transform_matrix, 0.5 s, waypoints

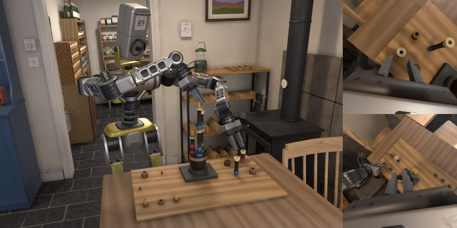R 482 181 352, 43 36 -83, 65 -76 0, 14. L 474 393 92, 48 13 -87, 27 -96 0, 42. Base. Camera 1415 -381 658, -87 39 -31, 42 91 -4
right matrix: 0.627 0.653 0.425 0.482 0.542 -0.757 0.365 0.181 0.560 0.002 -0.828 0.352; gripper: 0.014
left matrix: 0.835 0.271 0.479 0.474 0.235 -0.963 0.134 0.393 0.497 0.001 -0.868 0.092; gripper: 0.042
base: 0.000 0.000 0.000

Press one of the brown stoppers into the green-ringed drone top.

right matrix: 0.628 0.653 0.424 0.480 0.542 -0.758 0.364 0.180 0.559 0.002 -0.829 0.342; gripper: 0.000
left matrix: 0.837 0.257 0.483 0.474 0.222 -0.966 0.130 0.393 0.500 -0.002 -0.866 0.092
base: -0.001 0.000 0.000
